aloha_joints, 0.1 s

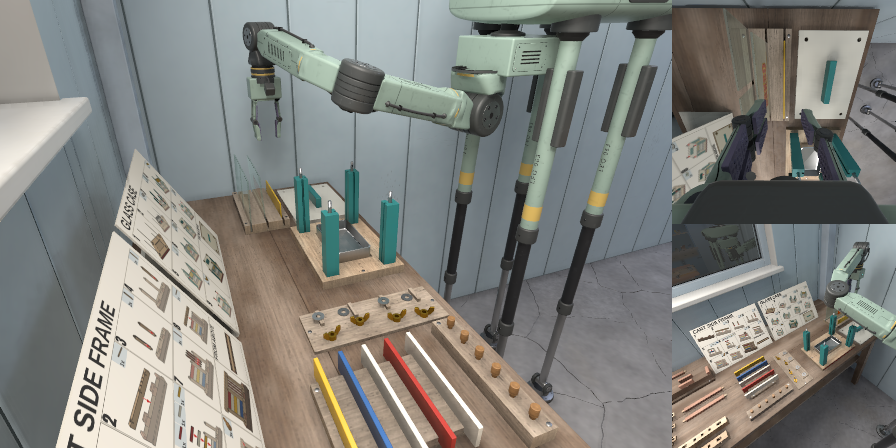R joints -14 103 78 85 -102 -103 17, 708 -271 968, 0 0 -100, -100 0 0, 44. Torso joints 617. Base. Camera 921 868 1252, -31 -84 -45, -94 35 -1
[-0.252, 1.803, 1.360, 1.478, -1.785, -1.794, 0.296, 0.37, 0.617, 0.000, 0.000, 0.000]

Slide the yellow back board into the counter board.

[-0.267, 1.739, 1.405, 1.541, -1.719, -1.731, 0.272, 0.19, 0.617, 0.000, 0.000, 0.000]
